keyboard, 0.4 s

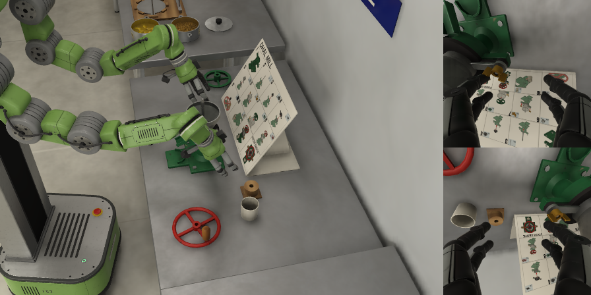R 18 1131 1083, 37 86 35, -37 -21 91, 89, tips 19 -52 147, 18 53 147, -18 53 147, -18 -52 147. L -53 1131 1371, 48 86 -16, -4 21 98, 91, tips 18 53 147, 18 -54 147, -18 -53 147, -18 53 147. Base. Camera 1290, 1 71 70, 100 -1 0

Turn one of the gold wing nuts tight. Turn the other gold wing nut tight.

R> a19 w2 x4 index 0 -1 -1 L> a15 f3 w5 z2
